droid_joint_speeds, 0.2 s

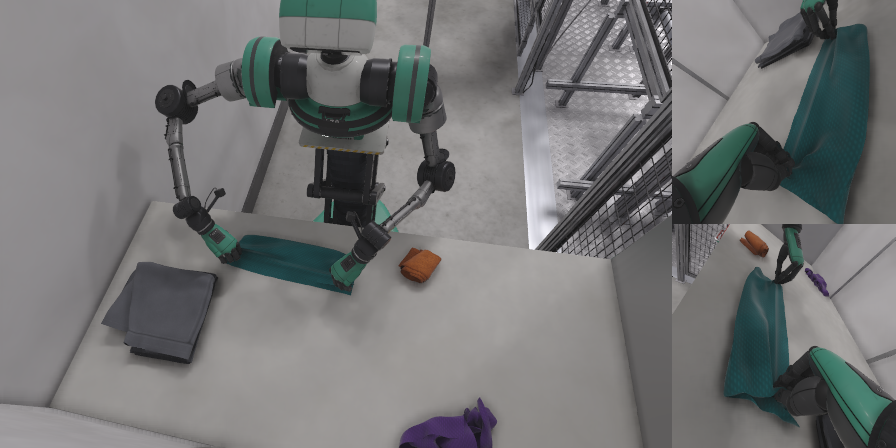R joints 35 74 -53 102 102 -46 -52, 426 -285 870, 1 1 -100, 47 88 1, 0, tips 15 43 124, 22 53 127, 3 50 125, -13 47 122, -28 49 109. L joints 16 21 -24 108 37 -74 -18, 453 77 870, 0 0 -100, -67 74 0, 0, tips 14 -45 123, 22 -51 126, 2 -50 127, -13 -47 122, -28 -49 110. Torso joints 324. Base. Camera 855 219 1950, -47 -16 -87, -20 98 -8

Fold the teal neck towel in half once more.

[0.00, -0.02, 0.00, -0.01, -0.01, 0.01, 0.00, 1.00, 0.000, 0.000, 0.000, 0.000, 0.000, 0.000, 0.000, 0.000, 0.000, 0.000, 0.000, 0.000, 0.000, 0.000, 0.000, 0.00, -0.01, -0.01, -0.02, -0.01, 0.02, 0.00, 1.00, 0.000, 0.000, 0.000, 0.000, 0.000, 0.000, 0.000, 0.000, 0.000, 0.000, 0.000, 0.000, 0.000, 0.000, 0.000, 0.000, 0.000, 0.000, 0.00]
